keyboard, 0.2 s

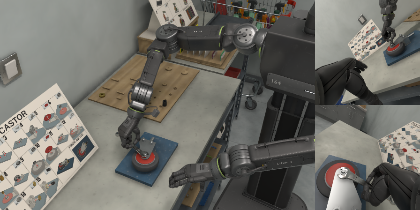R -92 877 894, 18 98 -5, -78 11 -62, 1, tips 15 30 91, 15 50 93, 5 37 62, -8 34 55, -18 32 50. L 91 822 669, -29 96 4, 95 29 -12, 81, tips 13 10 103, 18 -89 104, 3 -90 105, -11 -90 102, -24 -88 86. Base. Camera 938, 0 61 79, 100 0 0

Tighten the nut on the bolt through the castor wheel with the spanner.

R> x1 thumb 0 1 -1 index 0 0 -1
